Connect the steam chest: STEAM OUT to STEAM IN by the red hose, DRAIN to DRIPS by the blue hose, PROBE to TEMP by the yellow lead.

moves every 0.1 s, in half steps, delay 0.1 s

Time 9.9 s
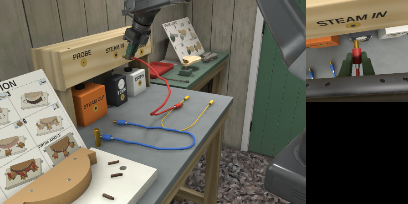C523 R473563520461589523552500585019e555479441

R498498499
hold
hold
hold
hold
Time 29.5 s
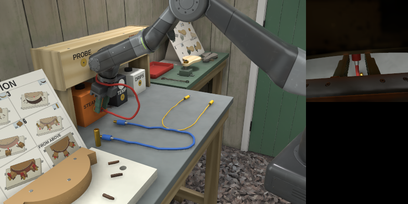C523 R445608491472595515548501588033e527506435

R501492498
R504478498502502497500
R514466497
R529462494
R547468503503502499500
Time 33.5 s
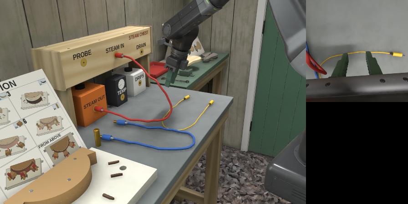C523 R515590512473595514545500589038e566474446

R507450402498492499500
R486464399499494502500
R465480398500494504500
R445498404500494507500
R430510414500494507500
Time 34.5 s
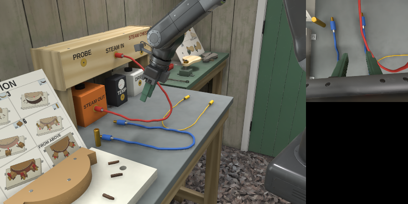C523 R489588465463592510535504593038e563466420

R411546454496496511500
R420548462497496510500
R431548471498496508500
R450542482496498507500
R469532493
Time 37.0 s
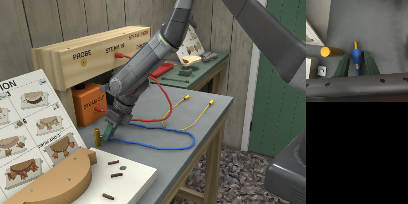C523 R456619455453588505531512594032e531492422

R503498499500500500468
hold
hold
hold
hold
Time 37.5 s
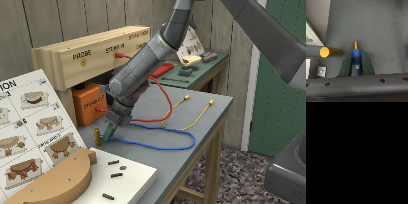C523 R456619455453588505531512594019e531492422

hold
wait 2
R511474497
R525448494
R537424489501500498500
R545410487
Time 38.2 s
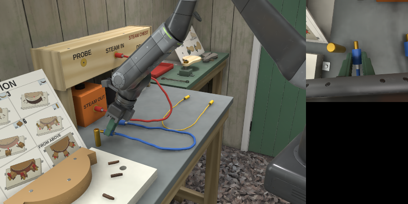C523 R461609454454588505531511594019e537484419

R550400486501500498500
R554398488
R554398488502498497500
R556400489
R556400492501496498500
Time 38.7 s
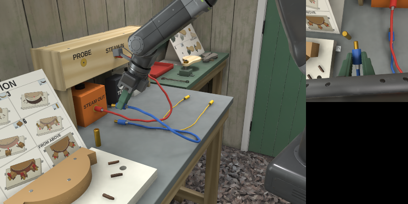C523 R473584451455589506531509595019e555469414

R557398494501496498500
R559398495502496497500
R560400496502494497500
R560402501502494497500
R561402504502494497500
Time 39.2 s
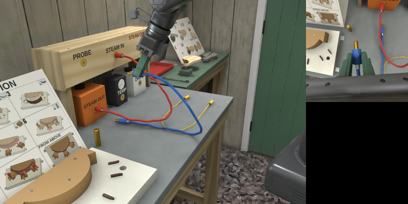C523 R489557449456590505527507596019e581456407

R560402508502492497500
R563404512502490497500
R566406518502490497500
R566408525502490497500
R567414535502488497500
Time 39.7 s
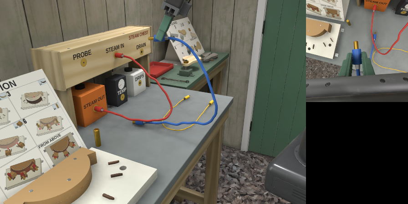C523 R508528454458591504518505598019e606450400

R570424546504486498500
R569440564504484498500
R564456580504484498500
R550486595504486498500
R537514601504490498500
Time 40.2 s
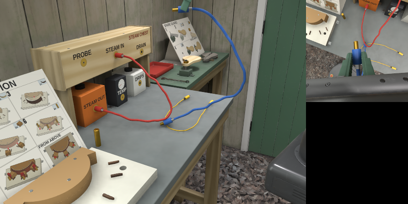C523 R525514469458591501505502600019e610450399

R523538602503494499500
R512552600
R503564593
R495572586503502499500
R489578582503506502500
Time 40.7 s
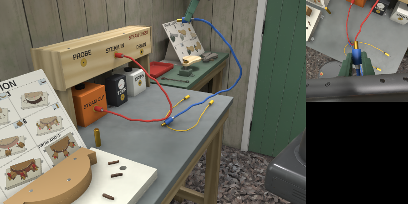C523 R528530499459591500501500600019e596454419

R483580579503508502500
R481582575502508501500
R477584570502510501500
R473584568502512501500
R470584566502514501500
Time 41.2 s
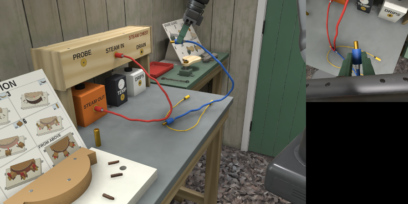C523 R523551518458591504509500600019e586461435

R469586563502514501500
R466588561502516504500
R462588559502518504500
R461586558501518503500
R457586556502518501500
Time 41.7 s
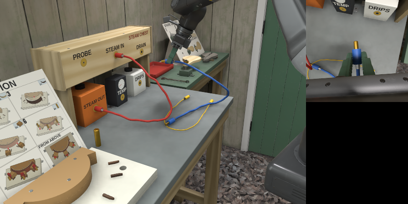C523 R514575536457590510523500597019e574475454

R454586554502520501500
R449586554501520503500
R448582553502522504500
R448574548503522502500
R449560542502518501500
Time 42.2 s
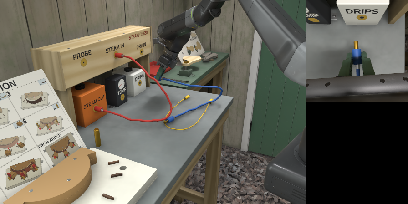C523 R501599552459589518541500591019e561496468

R454540533501514503500
R463522522502510501500
R479508511502504501500
R493500500
R499496497502500501500
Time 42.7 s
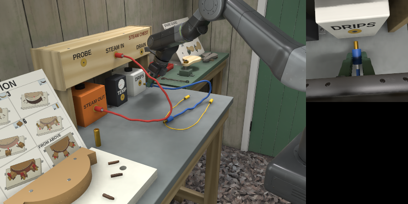C523 R492608559460589522549500587019e553510473

hold
hold
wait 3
R499496497
hold
R499498497
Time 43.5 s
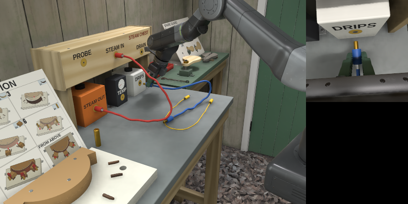C523 R492608558460589523549500587019e553510472

hold
hold
R492496505
R485496510
R482498510
R482498510
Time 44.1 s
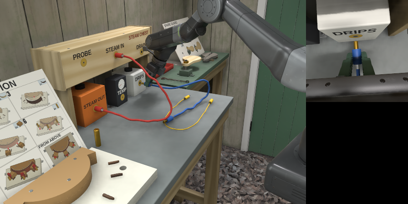C523 R489608560460589523549500587019e551513473

R479496511500500500500
R477498512
R474498512
R470498515
R477498512
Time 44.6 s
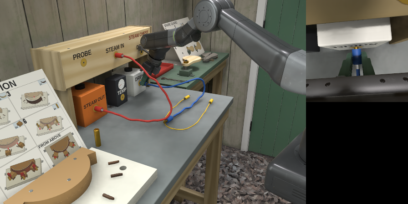C523 R484608563461590521549500587019e548521475

R480498509
R483498509
hold
hold
R495498501
R504498498
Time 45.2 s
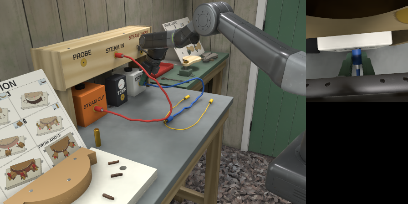C523 R483608563462590521549501587019e548522475

R505498496
R503498495
hold
hold
R503498495500500500514
